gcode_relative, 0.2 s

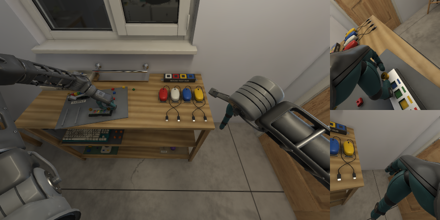R 578 40 236, 0 0 -100, 100 0 0, 96, tips 15 -12 123, 21 106 124, 4 106 125, -13 107 122. L 342 604 29, -1 -1 -100, -59 81 0, 15, tips 18 -25 108, 18 -66 108, 6 -44 65, -10 -42 57. Camera 216 49 625, 46 40 -80, 66 -76 0

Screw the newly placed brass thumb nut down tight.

T1 G91 G1 X-0.1 Y0.1 Z0.0
T2 G91 G1 X0.4 Y1.7 Z-0.7 A0.0 B-0.2 C23.8 S14.6
T2 M100 (thumb) 0.7 -2.6 -1.4
T2 M100 (index) -0.5 1.2 0.0
T2 M100 (middle) 0.0 0.7 3.6
T2 M100 (ring) 0.0 0.7 3.3
